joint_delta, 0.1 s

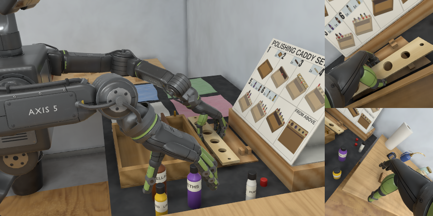R joints 41 114 -37 116 102 -52 12, 371 -468 213, 0 0 -100, 100 0 0, 96, tips 15 -12 123, 21 106 124, 4 106 125, -13 107 122, -28 104 102. L joints 80 16 -90 76 -131 65 -110, 611 6 34, 0 -8 -100, -100 2 0, 52, tips 16 -13 125, 21 -80 125, 3 -80 125, -13 -79 121, -28 -77 109. Torso joints 372. Base. Camera 244 -988 591, 18 91 -39, 98 -21 -5

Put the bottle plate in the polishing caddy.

L513502506506512512495486t499473495i500515498m500508498r501505499l500500500 B500500500
